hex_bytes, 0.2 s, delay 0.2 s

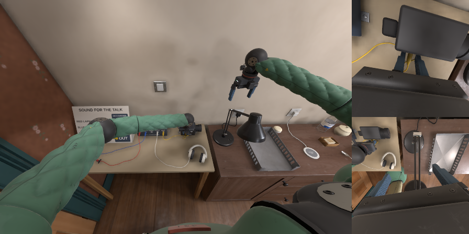R 362 429 600, 0 100 0, 97 0 24, 110. L 76 813 648, -1 97 24, 100 0 1, 25. Base. Camera 875, 0 70 71, 100 0 0

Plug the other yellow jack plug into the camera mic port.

7F57F97F88008008000007F47F373F800800800C5C800800800
